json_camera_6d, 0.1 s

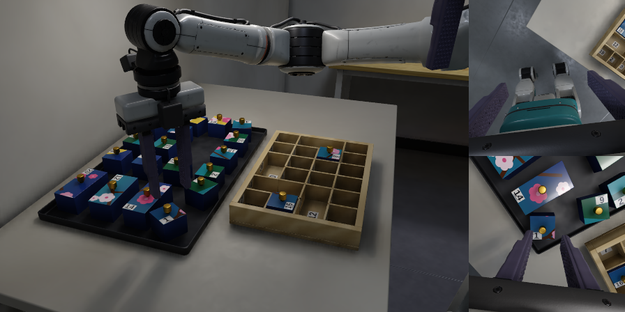R -108 49 713, 2 88 47, 85 -27 45, 44. L 244 -74 389, 0 88 48, -38 -44 81, 128. Base. Camera 484, -1 -88 -48
{"right": {"position": [-0.108, 0.049, 0.713], "rotation": [-0.526, -0.392, 0.755, 0.850, -0.268, 0.453], "gripper": 0.044}, "left": {"position": [0.244, -0.074, 0.389], "rotation": [-0.923, 0.187, -0.335, -0.384, -0.440, 0.812], "gripper": 0.128}, "base": [0.000, 0.000, 0.000]}

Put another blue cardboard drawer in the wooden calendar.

{"right": {"position": [-0.117, 0.058, 0.718], "rotation": [-0.526, -0.401, 0.750, 0.851, -0.257, 0.458], "gripper": 0.044}, "left": {"position": [0.244, -0.075, 0.390], "rotation": [-0.923, 0.188, -0.335, -0.384, -0.441, 0.812], "gripper": 0.128}, "base": [0.000, 0.000, 0.000]}
